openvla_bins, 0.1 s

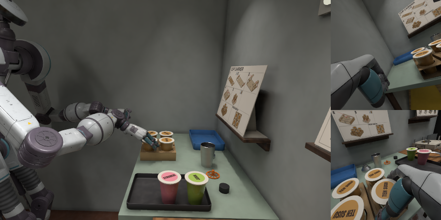R -100 200 1138, 43 67 61, 71 16 -69, 109, tips 21 -7 153, 30 122 154, 5 122 154. L -286 106 1404, 51 81 28, -80 57 -20, 0, tips 30 -54 100, 26 -60 154, 8 -55 93. Base. Camera 1335, 2 -98 -22

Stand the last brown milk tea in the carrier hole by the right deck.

128 126 128 128 128 128 233 128 128 128 128 128 128 128 128 128 128 128 128 128 128 128 0 128 128 128 128 128 128 128 128 128 128 128 128
